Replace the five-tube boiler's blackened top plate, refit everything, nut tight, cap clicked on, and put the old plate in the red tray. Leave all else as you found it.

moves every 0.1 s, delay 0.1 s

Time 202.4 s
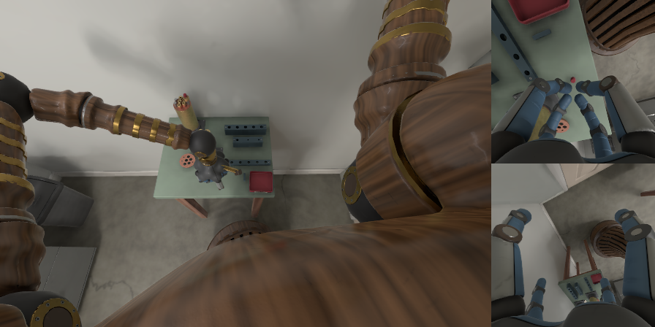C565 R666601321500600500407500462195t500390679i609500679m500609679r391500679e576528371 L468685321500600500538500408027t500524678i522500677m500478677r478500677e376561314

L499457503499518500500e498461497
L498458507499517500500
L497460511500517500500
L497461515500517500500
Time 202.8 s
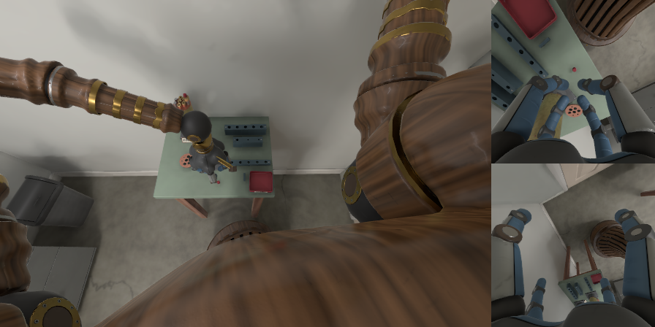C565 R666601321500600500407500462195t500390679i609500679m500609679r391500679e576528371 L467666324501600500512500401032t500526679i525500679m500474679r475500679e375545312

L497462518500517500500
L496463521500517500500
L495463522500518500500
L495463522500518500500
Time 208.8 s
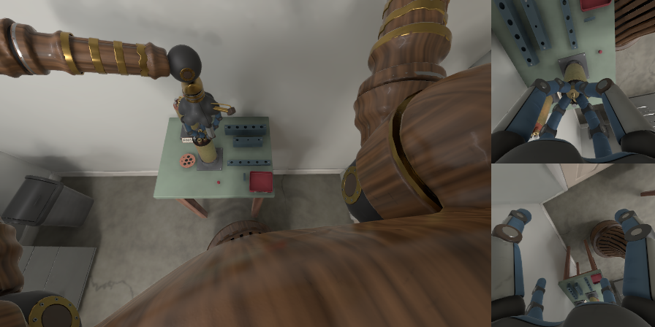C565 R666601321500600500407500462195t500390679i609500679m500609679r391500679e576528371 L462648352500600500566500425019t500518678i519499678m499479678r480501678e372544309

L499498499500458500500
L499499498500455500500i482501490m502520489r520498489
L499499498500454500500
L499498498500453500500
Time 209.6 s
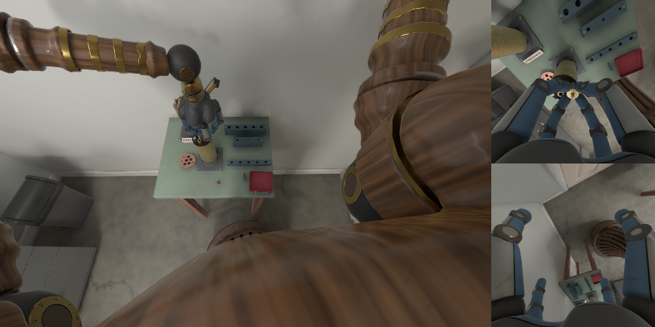C565 R666601321500600500407500462195t500390679i609500679m500609679r391500679e576528371 L462648352500600500590500545019t500518678i519500678m500480678r480500678e374540309

L499499498500454500500
L499499498500454500500
L499499498500453500500e504493501
L499499498500452500500
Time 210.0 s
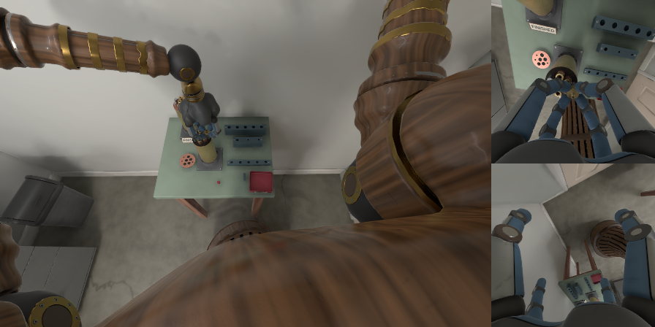C565 R666601321500600500407500462195t500390679i609500679m500609679r391500679e576528371 L462647352500600500539500592019t500518678i519500678m500479678r480500678e375537309

L499499498500451500500
L499499498500451500500
L500499498500452500500
L500499498500452500500
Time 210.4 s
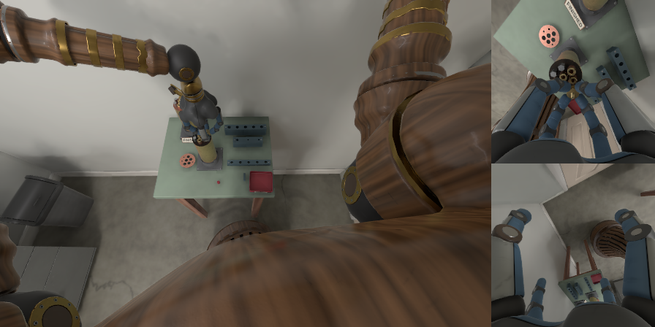C565 R666601321500600500407500462195t500390679i609500679m500609679r391500679e576528371 L462647352500600500458500591019t500518678i519500678m500479678r480500678e376534309

L500499498499452500500
L500499498499452500500
L500499498500452500500
L500499498500451500500
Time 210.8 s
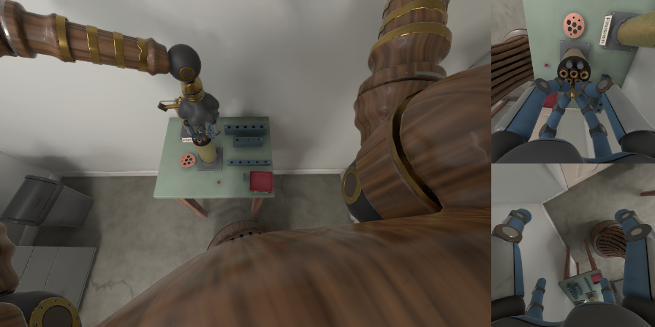C565 R666601321500600500407500462195t500390679i609500679m500609679r391500679e576528371 L462647352500600500408500540019t500518678i519500678m500479678r480500678e378531309

L499499498500456500500
L499499499500465500500
L499499499500478500500
L499499498500490500500
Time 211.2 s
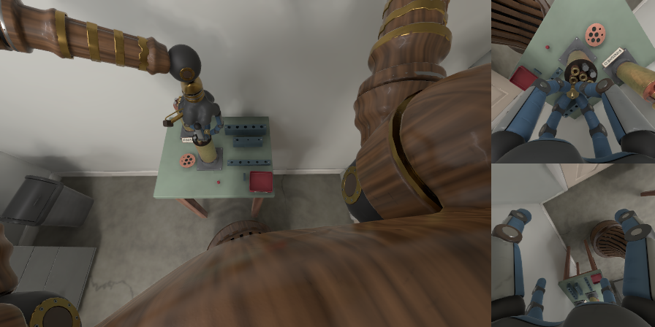C565 R666601321500600500407500462195t500390679i609500679m500609679r391500679e576528371 L462647352500600500400500496019t500518678i519500678m500479678r480500678e379528309

Lr519498489
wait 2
L500499499
Lt500490495i486501493m500515492r515498492
L500499498500501500500t500497499i495500498m500505498r505499498
L499499498500502500500t500501500i501500500m500499500r499500500
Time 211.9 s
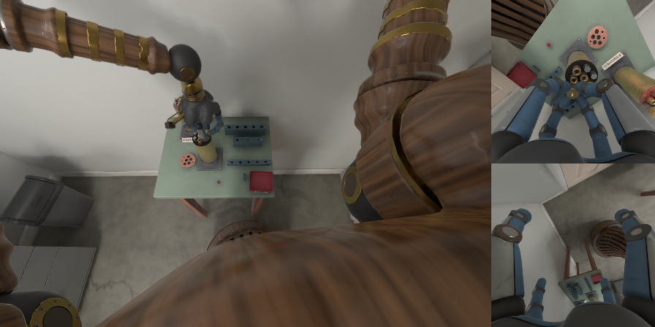C565 R666601321500600500407500462195t500390679i609500679m500609679r391500679e576528371 L462647352500600500400500495020t500519679i519500678m500479678r480500678e380528310

L499499498500503500500t500501500m500499500r499500500
L499499499500503500500t500502499i502500499m500498499r498500499
L500499499500502500500t500502499i502500499m500498499r498500499
L500499498500502500500t500504500i504500500m500497500r497500500
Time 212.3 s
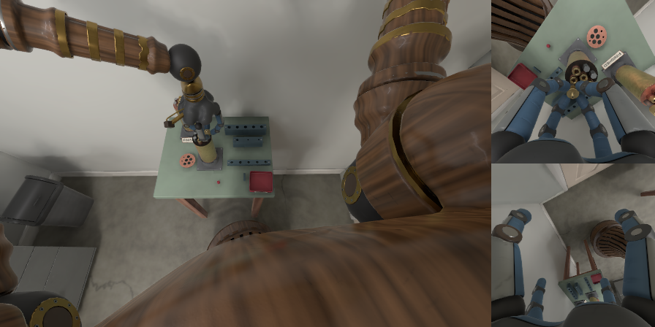C565 R666601321500600500407500462195t500390679i609500679m500609679r391500679e576528371 L462647352500600500400500499025t500521678i522500678m500477678r477500678e380528310

L499499498500502500500t500503500i503500500
L499499499500504500500t500503500m500499500
L499499499500514500500i501500500
L500499498500526499500
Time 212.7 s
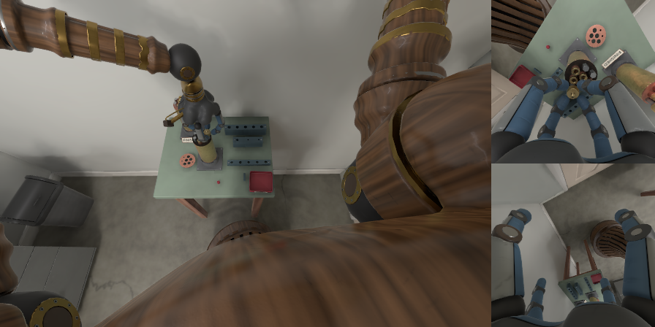C565 R666601321500600500407500462195t500390679i609500679m500609679r391500679e576528371 L462647352500600500401500510030t500525678i525500678m499475678r475500678e379529310

L500500498501537499500i501500501m500499501
L499500499501544500500
L499499499500547500500
L499499498500547500500r499500500
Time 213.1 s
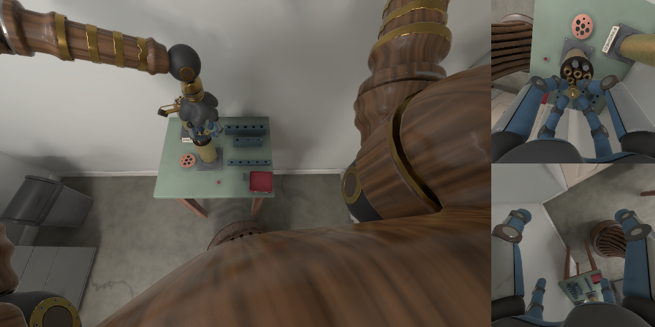C565 R666601321500600500407500462195t500390679i609500679m500609679r391500679e576528371 L462647352500600500426500567032t500525678i526500679m499474679r475500679e377532309

L499499498501547500500
L500499499501547500500
L500500498500547500500
L499500498500548500500
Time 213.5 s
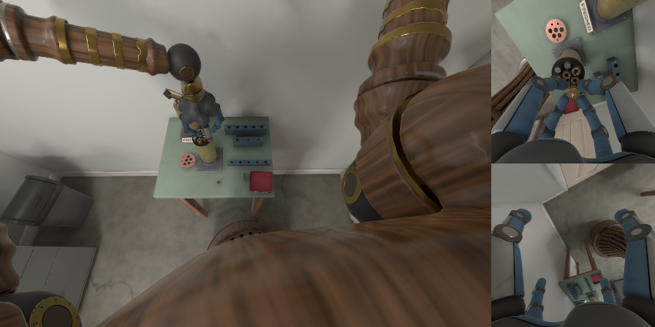C565 R666601321500600500407500462195t500390679i609500679m500609679r391500679e576528371 L462647352500600500479500598032t500525678i526500679m499474679r475500679e376535309

L499499499500548500500
L499499499500547500500
L500499498501547499500
L500500498501547499500
